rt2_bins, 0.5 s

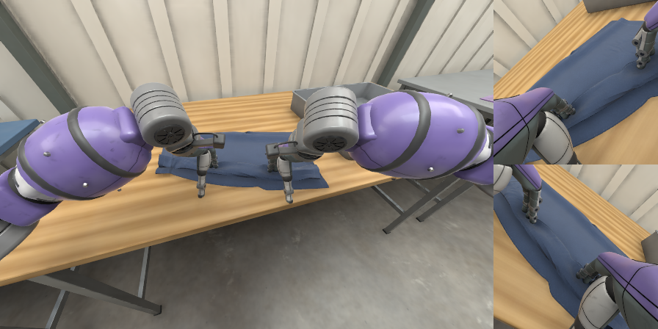R 473 -139 830, -14 -1 -99, 99 6 -14, 96, tips 15 -12 123, 22 106 124, 4 107 125, -13 107 122. L 517 43 830, -15 3 -99, -96 23 15, 96, tips 15 12 123, 21 -105 124, 4 -107 125, -13 -107 122. Base. Head -9 43. Camera 210 -13 1151, 72 -11 -68, -15 -99 0

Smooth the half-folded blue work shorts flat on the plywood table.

0 117 131 129 128 128 128 2 128 128 128 127 129 128 128 128 128 128 128 128 117 130 128 128 128 128 0 128 128 128 128 128 128 128 128 128 128 128 128 128 128 128 128 128
